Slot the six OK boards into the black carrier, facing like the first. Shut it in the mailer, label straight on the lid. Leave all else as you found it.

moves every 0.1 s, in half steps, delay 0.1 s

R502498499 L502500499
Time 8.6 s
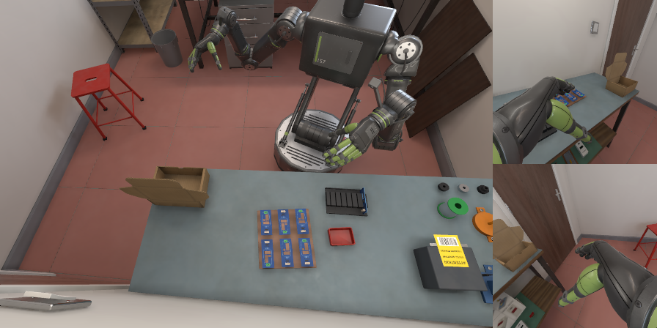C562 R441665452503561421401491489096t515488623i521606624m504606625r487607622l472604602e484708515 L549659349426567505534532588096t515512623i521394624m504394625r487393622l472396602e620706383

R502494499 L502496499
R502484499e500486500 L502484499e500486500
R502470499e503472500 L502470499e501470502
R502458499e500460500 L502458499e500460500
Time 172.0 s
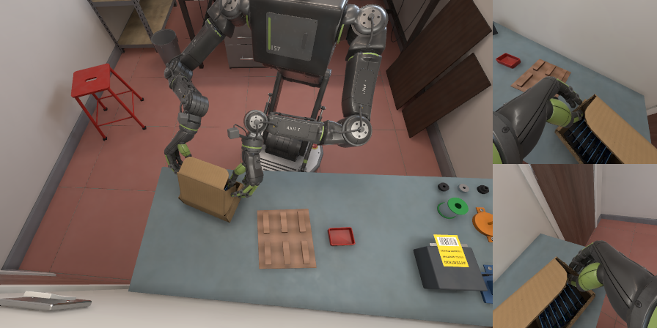C562 R433668334522568430403516484010t515534625i521560626m504558626r488559622l472560610e416657437 L474669317435568466442484580009t515466624i524443626m506441625r490460566l479460559e564649355

Rt500505500i500499500m500494500r500495500l500494500 Lt500495500i500502499m500505500
Rt500505499m500500499r500495500 Lt499500500m500505500
Rt500502499i500496499m500498499r500493500l500495500 Lt500497499i499504499m500501499
Rt500506498i500493498m500496498 Lt501492497i498508498m500502498r500500498l500500499
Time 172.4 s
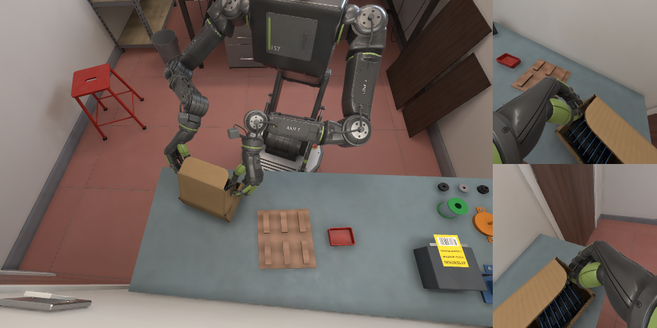C562 R433668334522568430403516484004t515539625i521558626m504556626r488553622l472554610e416657437 L474669317435568466442484580004t515465625i524445626m506447626r490460566l479460559e564649355

Rt501510496i499490497m500494497 Lt501487495i498509497m500504497r500500497l500500497
Rt501512496 Lt501487496i498509497r500500497
Lr500500497l501500498
Rm501495498 Lr500500497l501499498
Lr500500497l501499498
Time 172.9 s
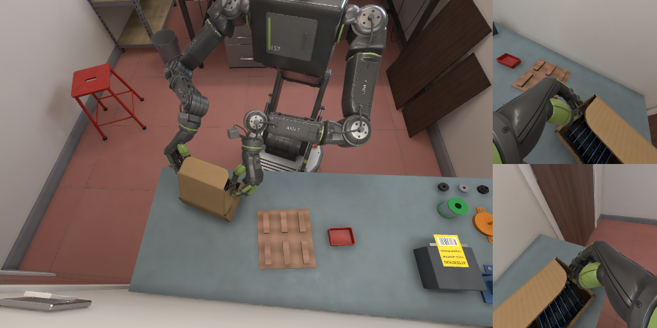C562 R433668334522568430402515484001t515540624i521556626m503555625r488549622l472550610e416657437 L474669316435568466442484580001t516463624i525446626m507447624r490460562l479460556e564649355

Lr500500497l500500498
Lr500500497l500500498
hold
R506500501 L501500504r500499498l500499498
R509502503497500500500 L500502507497500502500
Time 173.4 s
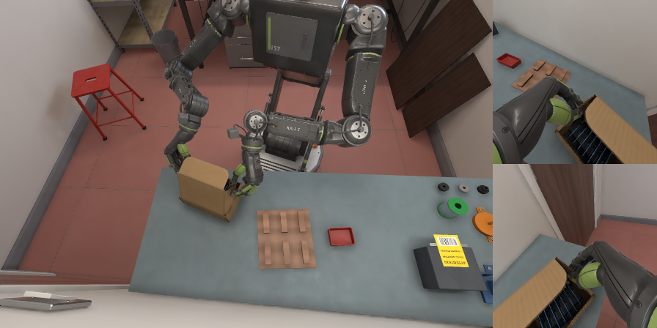C562 R433668334522568430402515484001t515540624i521556626m504555626r488548622l472550610e416657437 L474669317435568466442484580001t516463624i525446626m507447625r490460558l479460553e564649355

R515508507490504500500 L496508512493496507500
R523518508482506498500 L493518522489492512500r499499499l500499499
R527528511477506499500 L492526527484492516500
R525532514473506504500 L494532526478496518500
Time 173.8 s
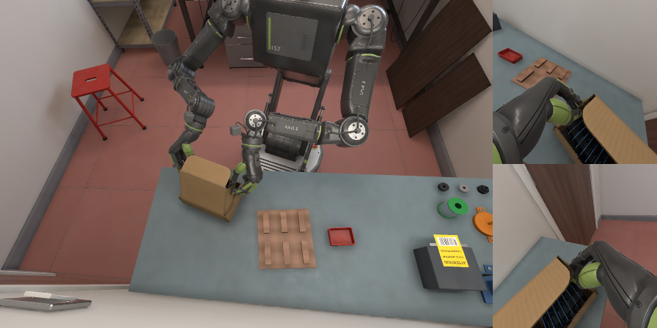C562 R435671335519561423402514487002t516539624i520557626m504555626r488548622l472550610e417660439 L473672319433561458439486578002t516463624i525445626m507446625r490459557l478458551e564652356

R521534512473502507500 L496532522477500516500r500498499
R518532512475498506500 L498530518476500512500e510538525
R513524508482496505500 L498522514483502507500e506534523
R512516504l495502501 L496512508492504503500
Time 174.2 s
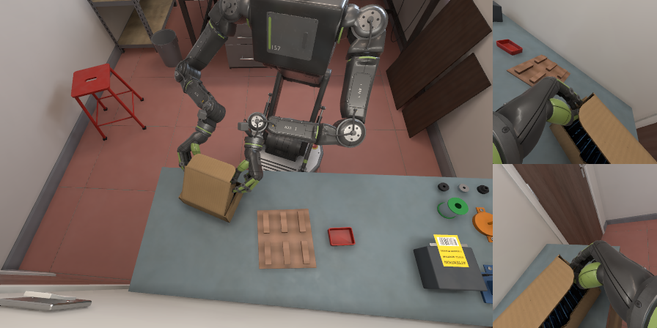C562 R437676337513546412401507489003t516539624i521558626m504555626r488548622l478549609e420667447 L473677322429546447437493578002t516463624i525444627m507447625r490457556l478458551e566661361

Rl489504502
Rm500494497l486505502
R512508499l484505502 Li497511496m499503499
hold
hold
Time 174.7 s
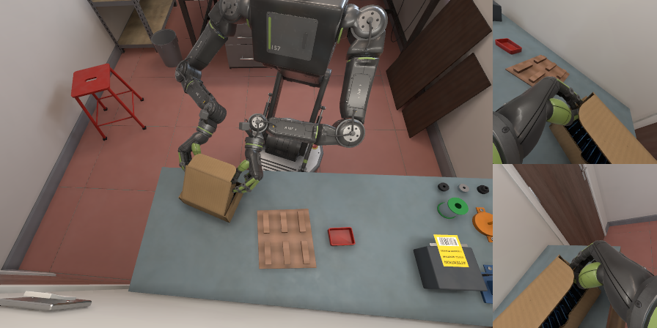C562 R437676338513545411401505488003t516539624i520558626m504555626r488549622l479549608e421668448 L473678323428544446438495578002t517463624i525444627m506447624r490457556l478458551e566663362

hold
R507506500t501506498i500495498m500497499l494502501 Lt499490496i497510496m500501499
R506502501500498500500t500499500i500499500m501500500l500499500 Lt498491497i497509497m501500500
R503500500500500500500t500498500i500502500m500502500r500502500l500502500 Lt498492497
R503498500t500496500i500504500m500505500r500505500l501501499 L498502504t499493498m500499501e504512509
R500496500t500490500i500509499m500511500r500515500l494515501 L501502502500504500500t499494498i498508497r500500501e506516513
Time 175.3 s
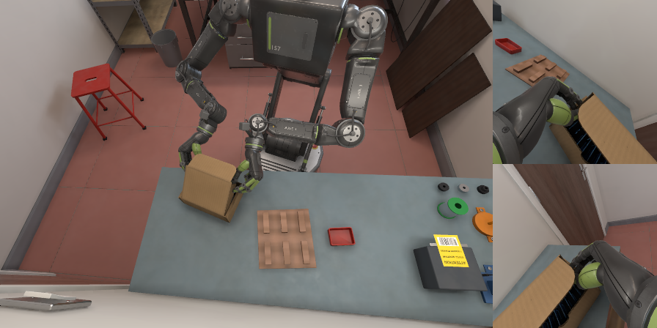C562 R438676338513545412401505488006t516537624i521560627m504556626r488549622l480549608e421668448 L473678322428544446438494578003t516463624i524444627m507446625r490457556l478458551e566663362

R500496503t499480500i500517498m500518499r499524500l495527502 L503504500499504498500l500501501e508514511
R496496505i500520498m500516500r500518500l494524502 L504502499m500502498r500501501e509512509
R495496506i500511499m500510500 L506502498499504498500m500502499r500501501e509512509
R495492511i500501501m500504500r500506500l498506500 L507502500t500494498l501500501e509512509
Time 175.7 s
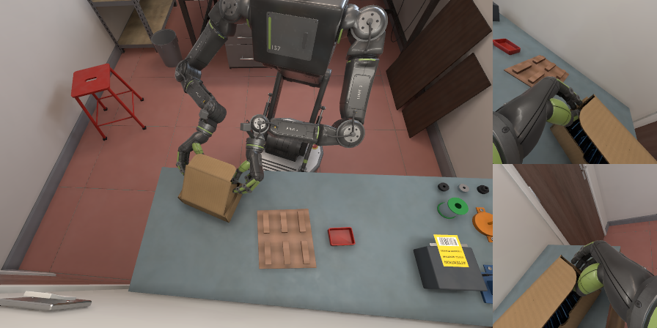C562 R437676338513545412401505488040t515520625i521577625m504573625r487571622l474574610e420668449 L474678322427544447439495579003t515464624i524445626m506446625r490457557l478459552e568666365

R498488514i500496501 L509502499497502500500i499506498r500500501e507512510
R497484519
R494480523e483486514
R485478528e477480523
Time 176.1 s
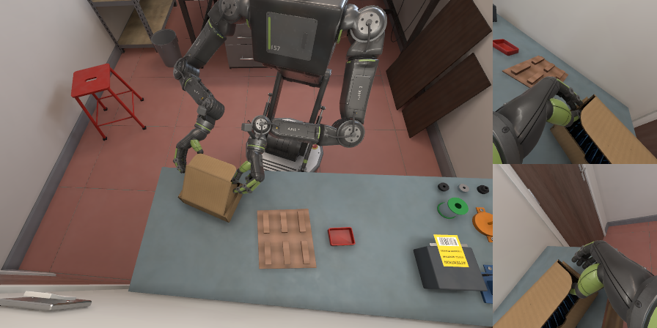C562 R436674341513545412401505488046t515517624i520578625m504577625r487577622l473580610e419667451 L474678322427543448440496580003t515465624i524446626m506448624r490458558l479459552e569668366

R473478531e474476533 Lr500500501
R460478537e468468545
R456476535501496504500
R466464521505488511500
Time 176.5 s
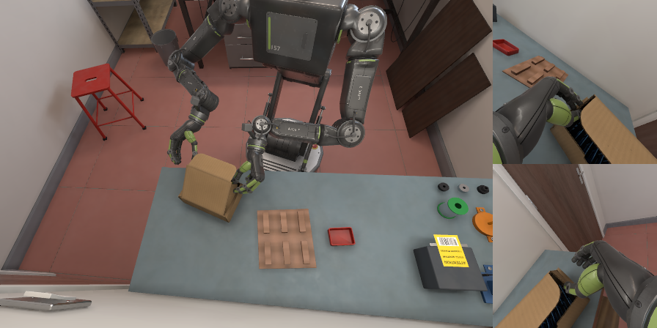C562 R430670348513545412401506488046t515517624i520577625m504577625r487577622l472580610e413661459 L474678322427543447440496580003t515465624i524446626m506448624r490458559l479459553e569668366

R485452503513476518500 L504500499
R504438485518466529500
R522432472522458536500
R539440468524454537500
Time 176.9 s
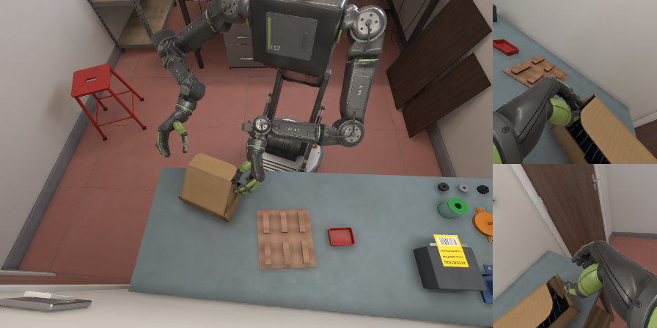C562 R426661349521554419404493471046t515517624i520577625m504577625r487577622l472580610e406650462 L474678322427543447440496580003t516465624i524446626m506448624r490458559l479459553e569668366

R551452469524454537500e488454452
R563466471524454537500e495462445
R571474470524454537500e503468437
R580488464524456537500
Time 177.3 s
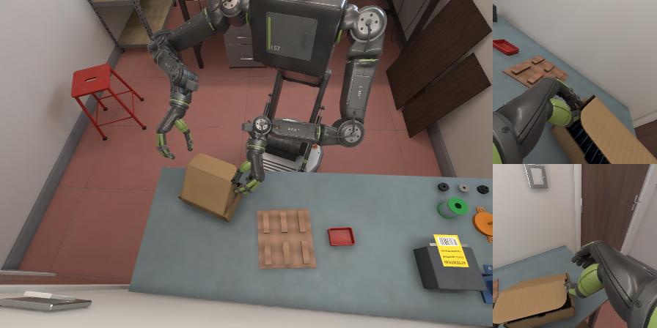C562 R436651343527575440425477438046t515517624i520577625m504577625r487577622l472580610e403641452 L474678322427543447440496580003t516465624i524447626m506448624r490458559l479459553e569668366

R582500460522458536500
R573514461518464529500
R557522470513472522500
R533528484506484513500
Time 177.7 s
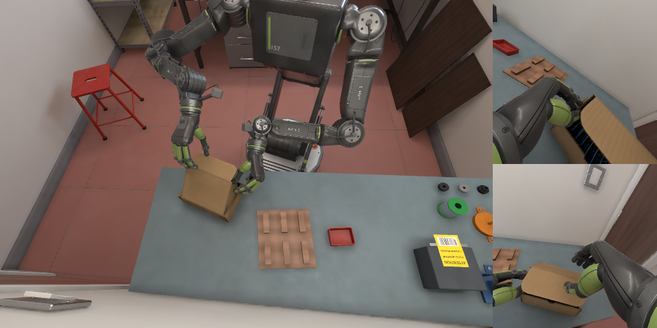C562 R453652335522590461455474415046t515517624i520577625m504577625r487577622l472580610e408637434 L474678322427543447440496580003t516465624i524447626m506448624r490458559l479459553e569668366

R511530495501494504500
R503528500
R503520500500500500500
R503510500
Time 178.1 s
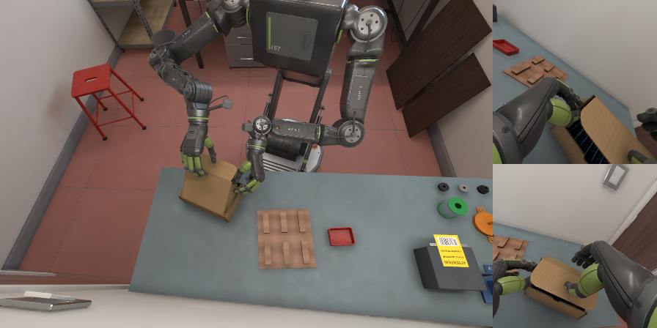C562 R456659333519592466464474411046t515517624i520577625m504577625r487577622l472580610e410639431 L474678322427543447440496580003t516465624i524447626m506448624r490458559l479459553e569668366

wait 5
Rt501500500
hold
hold
R504500502500502500500 L506498501t499496499i499502499
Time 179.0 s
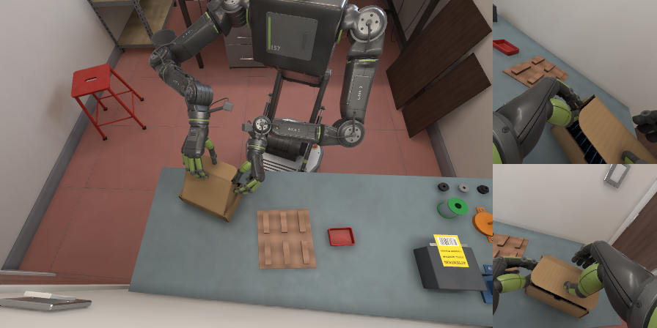C562 R457661333519592466463474411045t515517624i520577625m504577625r487577622l472580610e410640432 L474678322427543447440496580003t515465624i524447626m506448624r490458559l479459553e569668366

R503502505 L508496501t499500500i500501500
R505502507500502500500 L511492505t500502500i500498500m500498500
R503502508500504500500 L513488508t500504500i500496500m500495500
R505502507t499500500 L516482513t500508499i500487499m500489500r500500502l500501501
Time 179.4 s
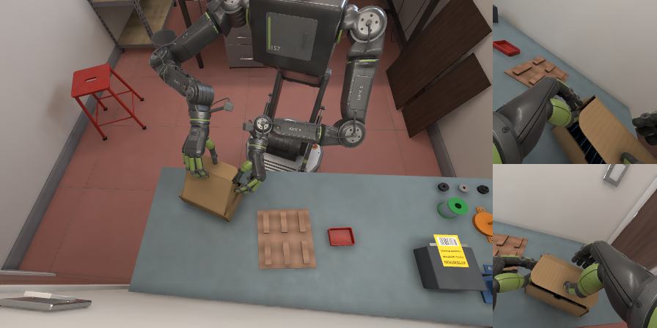C562 R457661334519592466462475411045t516517624i520577625m504577625r487577622l472580610e410640432 L475678322427544448440496580007t515468625i524446626m506447624r490458559l479459553e570668366

L520478515t500507499i500489500m500490501r500501504
L531476513500500500500t500505499m500493501r500501504l501503503
R501498502t499499501 L545476508499500498500t500499500i499498500m500497501r500502503l501502503
L563476500498500494500t500497500r500501503l501502503e554488489
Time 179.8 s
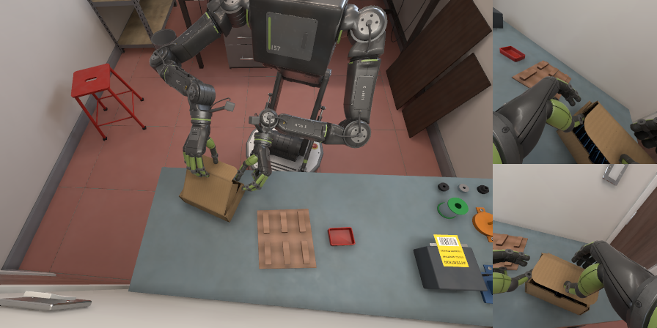C562 R457662334519592465461475411045t516517624i520577625m504577625r487577622l472580610e410641432 L481673325427544447440497580025t515475624i524434626m506436625r490459563l479461555e574668366

L579478494496500491500m500499500l500500502e571482487
R503504500500500503500t499499500e499496498 L592480489494502485500r500500502e585476489
R503510500498500504500 L603482484491502477500l500500501e595468492
R502518499496502505500t499499499 L609482482489502474500l500500501e601460498
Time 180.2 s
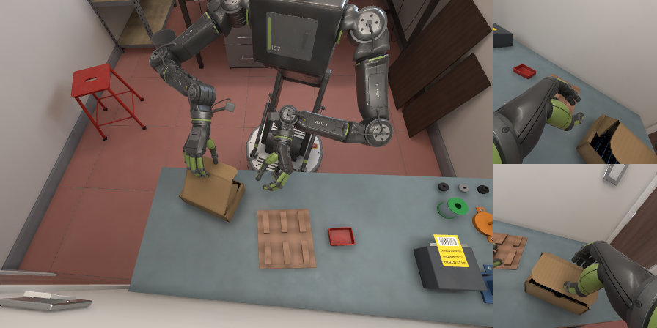C562 R457662334518592465461474412045t515517625i520577625m504577625r487577622l472580610e410640432 L500669323431549446441505581023t515472624i523434625m506435625r490460565l479462558e589665364

R502526499496502505500 L608484483489502471500e600454503
R500530497496500505500 L608484483489502471500l500499501e598450512
R498532497496502508500 L609486482488502472500e601444522
R498528494491502511500 L609492482488502472500l500499501e598442532
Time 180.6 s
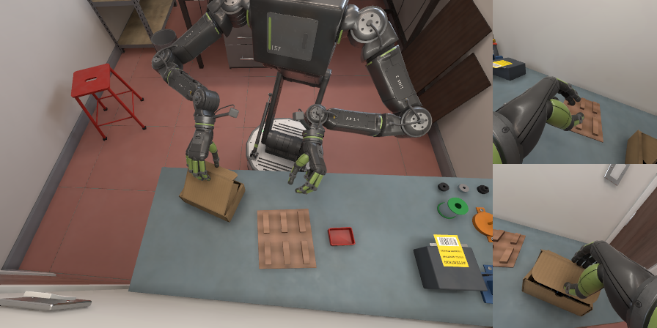C562 R457668334514592462462470413048t515515624i520577625m504577625r487578622l472580610e411643433 L524667318442558443446525580023t515472624i523434625m506435625r490460566l479461559e611655364

R496524491487504516500t499502500 L613498480488502469500e597436542
R497524492484504519500t500504500i500498500m500499500l500494500 L616502480488502469500e592432551
R497520495481504518500t501509499i500496499m500498499r500499500 L617502482488502469500e581428556
R500522503480502514500t500502500i501500500m500499500r500500499l500501500 L617502482488502469500
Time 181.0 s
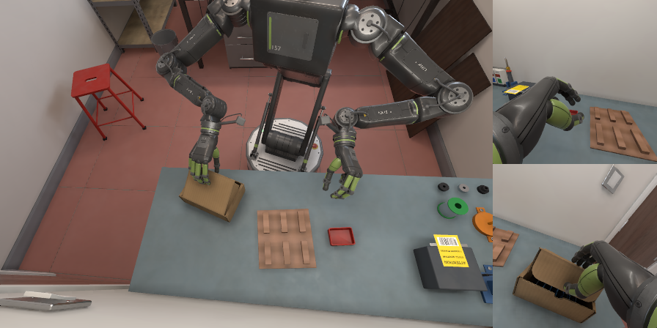C562 R456673331502588453464457417046t515516624i520576625m504577625r487577622l472576610e413647433 L550667313455564438455544578023t515472624i523434625m506435625r490460566l479461559e633641373

R503524508482502513500 L616502480488500469500
R501524509485502510500m500501501 L616504480488500469500
R500518507490502507500 L616504480488502469500
R500510503493502505500r500500501 L616504480488502469500
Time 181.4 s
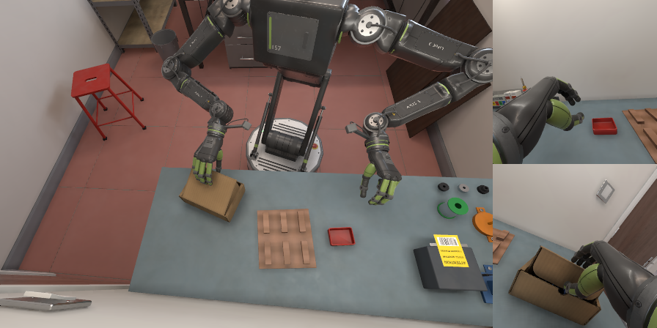C562 R457677332494582443467445424046t515516624i521577625m504577626r487577621l472579610e415654436 L577668308470567432468560574023t515472624i523434625m506435625r490460566l479461559e647625386

L614504481488502469500
L607506482489502471500
Rt500501501 L599508482491500472500
Rm500499499 L596510484490500475500
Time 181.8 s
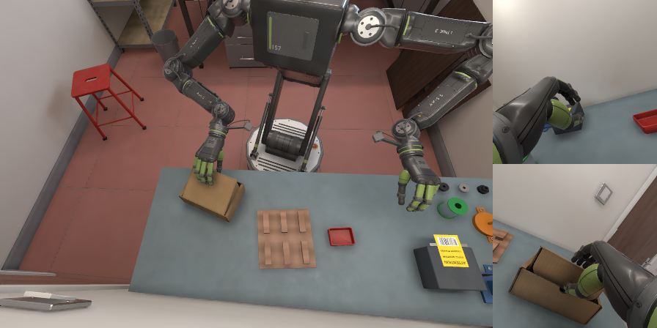C562 R457678332493581441467443425047t515516624i521577625m504578626r487577622l472579610e415655436 L603670303484566427484571568023t515472624i523434625m506435625r490460566l479461559e652612395

Rt500502500 L592512485490500475500
L585512485491500477500
Rt500503500 L576510486493502480500
Rt500503500 L553506492495500486500
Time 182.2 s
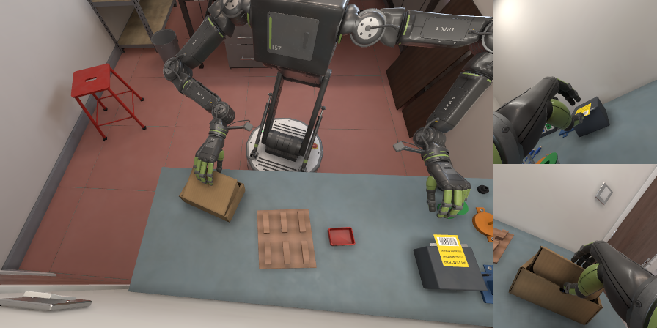C562 R457678332493581441467443425047t515515625i521577625m504577625r487577622l472579610e415655436 L623673299495563423498578563023t515472624i523434625m506435625r490460566l479461559e653609397

R496500501 L527502496497500492500
Rt500503500 L509500499498500497500
hold
Rm501498500
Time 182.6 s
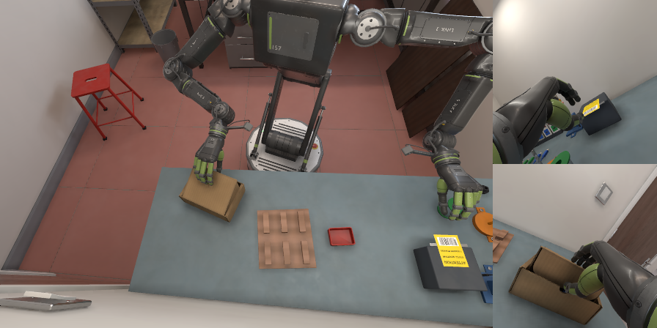C562 R457678332493581441467443425046t515516625i521577625m504577625r487577622l472579610e415655436 L629674298497561421502579561023t515472624i523434625m506435625r490460566l479461559e653609397

Rt500504499
hold
L498496501
R497500500
Rm499499500
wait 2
Rt499504500m500498500 L497498502
L494498502
hold
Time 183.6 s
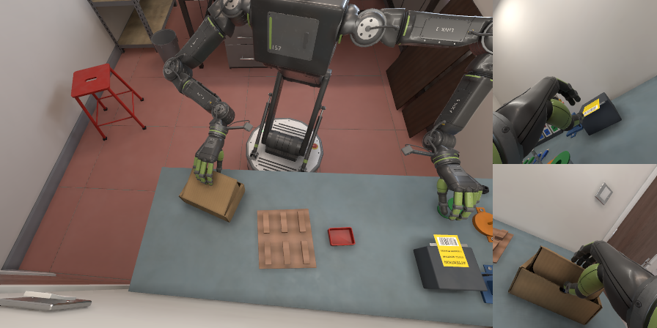C562 R457678332493581441467443425046t515516624i521577625m504577625r487577622l472579610e415655436 L629674298497561421502579561023t515472624i523434625m506435625r490460566l479461559e653609397

hold
hold
R502500503509502499500t499495500i500508500m499508500r500508500l500508500 L498512494494500499500
R505498507519502496500t499493500m499509500 L500526486488500501500
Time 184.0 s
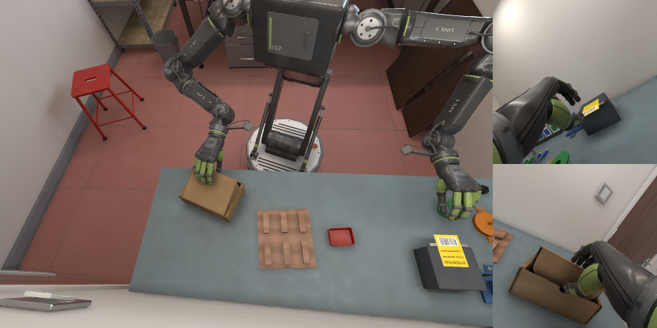C562 R457678333493581442467443425046t515516624i521577625m504578625r487578622l472580610e415655436 L628674297497561421502579561023t515472624i523434625m506435625r490460566l479461559e653609397

R509498506527504496500t499492500m500509500l500506499 L500540478486500500500
R513498508531506495500t500495500m500504500 L499542474483500500500
R514502512534504493500m501500500e506474464 L499532471486500500500
R511508516535502490500t501500500 L499516471
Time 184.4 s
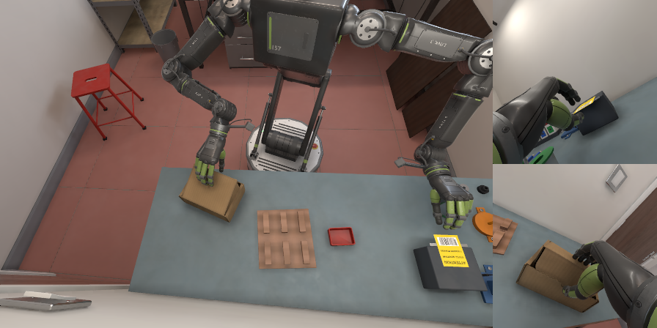C562 R459678335493592461462461416065t514508625i521587625m503589625r487587622l472587609e416652431 L628683292497552415502586552023t515472624i523434625m506435625r490460566l479461559e650620391

R509514516528500491500i499498500m501496500 L499502471497498500500
R505518514517500493500m500495500 L498498472
R502520510507500495500m500494500 L498498477
R500518507503500498500m500493500 L499498481
